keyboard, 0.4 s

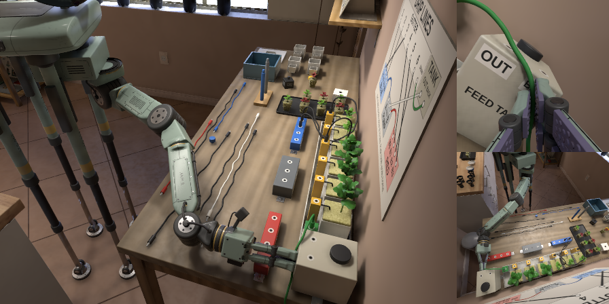R 128 637 403, 94 0 -33, -26 -60 -76, 4. Base. Camera 724, -1 63 78, 100 1 0

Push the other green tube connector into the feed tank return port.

> a24 r22 w28 i8 e6 j13 x4
